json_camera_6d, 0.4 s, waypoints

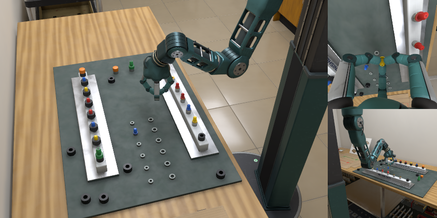R -25 -48 1331, -1 76 65, 87 33 -37, 8, tips 0 -13 136, 11 6 136, -10 6 136. Base. Camera 1804, 0 -75 -66
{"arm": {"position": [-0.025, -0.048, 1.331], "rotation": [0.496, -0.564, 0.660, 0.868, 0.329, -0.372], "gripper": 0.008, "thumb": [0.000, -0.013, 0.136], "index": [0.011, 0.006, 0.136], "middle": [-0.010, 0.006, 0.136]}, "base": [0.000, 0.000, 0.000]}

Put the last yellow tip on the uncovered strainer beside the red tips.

{"arm": {"position": [0.019, -0.125, 1.411], "rotation": [0.694, -0.469, 0.546, 0.720, 0.457, -0.523], "gripper": 0.000, "thumb": [0.000, -0.009, 0.133], "index": [0.006, 0.003, 0.133], "middle": [-0.006, 0.003, 0.133]}, "base": [0.000, 0.000, 0.000]}
